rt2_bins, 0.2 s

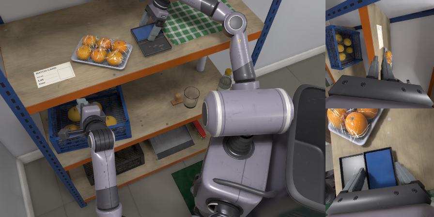R 527 -422 578, 34 33 -88, 69 -72 0, 85. L 586 40 622, 70 -62 -34, 3 -46 89, 12. Camera 168 495 1428, 16 -54 -82, -95 -32 3

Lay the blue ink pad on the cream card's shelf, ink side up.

0 129 129 120 128 128 128 38 128 128 128 128 128 128 222
